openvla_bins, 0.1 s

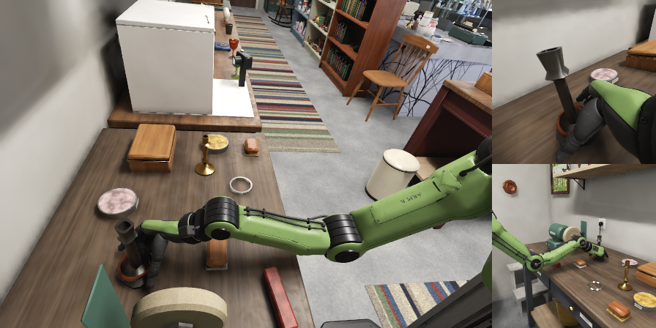R -239 216 575, -55 84 3, -73 -50 47, 71, tips 15 -12 123, 15 105 124, 6 44 74, -10 41 66. Camera 1442, 10 -76 -64

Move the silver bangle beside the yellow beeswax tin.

128 125 125 128 128 128 189 128 128 128 128 128 128 128 128 128 128 128 128
